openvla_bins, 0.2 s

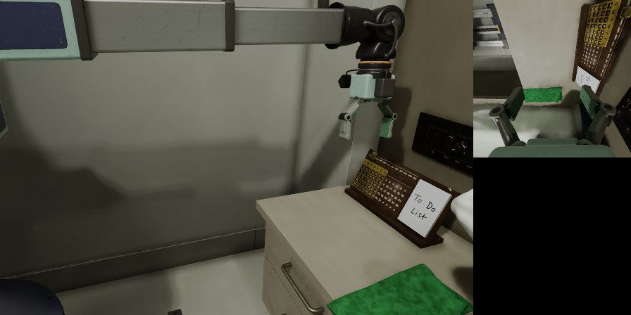R 279 -41 695, -2 97 24, 94 -6 33, 96. Base. Camera 860, 1 -92 -39

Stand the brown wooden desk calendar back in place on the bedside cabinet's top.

done
